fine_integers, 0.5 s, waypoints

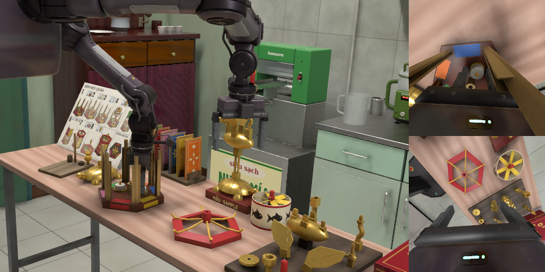R 491 -344 1028, 0 0 -100, 86 -50 0, 110. L 490 26 804, 0 0 -100, -63 -77 0, 42. Base. Camera -507 -1124 1392, 72 65 -26, 68 -73 4
49117,-34401,102845,-27226,-15654,2,11000,48966,2579,80446,29561,-10581,-23,4211,0,0,0

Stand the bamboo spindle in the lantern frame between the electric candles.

49128,-34402,102831,-27233,-15658,12,11000,48709,3788,90640,29617,-10446,10,4211,-2,2,0
